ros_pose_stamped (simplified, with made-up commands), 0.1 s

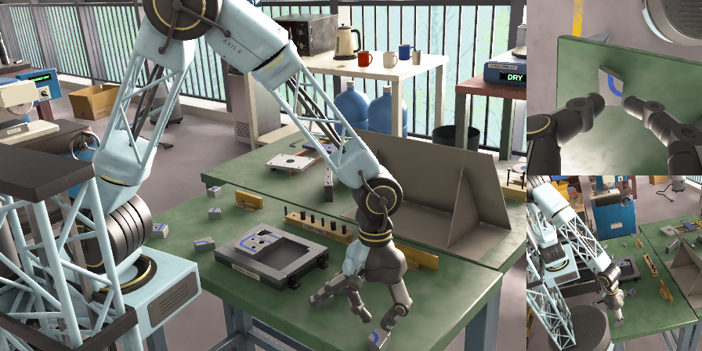R 302 -464 74, 0 0 -100, 3 100 0, 20, tips 0 -23 176, 30 125 157, 0 21 178, -30 125 157. Camera -524 -843 767, 74 56 -38, 57 -82 -9
pose: {position: {x: 0.3015, y: -0.4639, z: 0.0741}, orientation: {x: 0.014, y: 1.000, z: 0.000, w: 0.001}}
gripper: {position: 0.0204}
thumb: {thumb_x: 0.0000, thumb_y: -0.0230, thumb_z: 0.1762}
index: {index_x: 0.0303, index_y: 0.1246, index_z: 0.1569}
middle: {middle_x: 0.0000, middle_y: 0.0207, middle_z: 0.1779}
ring: {ring_x: -0.0303, ring_y: 0.1250, ring_z: 0.1567}

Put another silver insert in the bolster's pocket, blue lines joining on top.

pose: {position: {x: 0.3022, y: -0.4641, z: 0.0722}, orientation: {x: 0.012, y: 1.000, z: -0.001, w: -0.002}}
thumb: {thumb_x: 0.0000, thumb_y: -0.0229, thumb_z: 0.1763}
index: {index_x: 0.0303, index_y: 0.1247, index_z: 0.1568}
middle: {middle_x: 0.0000, middle_y: 0.0208, middle_z: 0.1782}
ring: {ring_x: -0.0303, ring_y: 0.1261, ring_z: 0.1562}
